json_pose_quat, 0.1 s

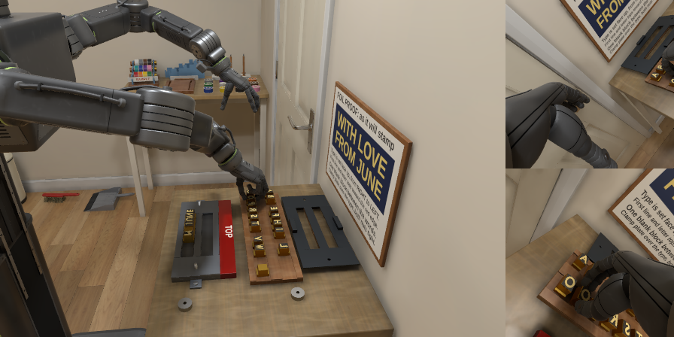R 543 44 38, 0 0 -100, 100 -1 0, 21, tips 13 23 105, 20 56 105, 6 57 105, -9 34 56, -18 33 50. L 529 264 212, 0 0 -100, -97 26 0, 81, tips 13 10 103, 18 -89 104, 3 -90 105, -11 -90 102, -24 -88 86. Base. Camera 462 -766 555, 9 88 -47, 99 -11 0
{"right": {"position": [0.543, 0.044, 0.038], "rotation": [0.001, -0.710, -0.704, 0.001], "gripper": 0.021, "thumb": [0.013, 0.023, 0.105], "index": [0.020, 0.056, 0.105], "middle": [0.006, 0.057, 0.105], "ring": [-0.009, 0.034, 0.056], "little": [-0.018, 0.033, 0.050]}, "left": {"position": [0.529, 0.264, 0.212], "rotation": [0.002, 0.608, -0.794, 0.001], "gripper": 0.081, "thumb": [0.013, 0.010, 0.103], "index": [0.018, -0.089, 0.104], "middle": [0.003, -0.090, 0.105], "ring": [-0.011, -0.090, 0.102], "little": [-0.024, -0.088, 0.086]}, "base": [0.000, 0.000, 0.000]}

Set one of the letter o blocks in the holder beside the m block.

{"right": {"position": [0.543, 0.044, 0.035], "rotation": [0.001, -0.709, -0.705, 0.000], "gripper": 0.013, "thumb": [0.013, 0.027, 0.105], "index": [0.020, 0.051, 0.105], "middle": [0.005, 0.053, 0.105], "ring": [-0.009, 0.033, 0.056], "little": [-0.018, 0.033, 0.049]}, "left": {"position": [0.529, 0.264, 0.213], "rotation": [0.001, 0.608, -0.794, 0.000]}}
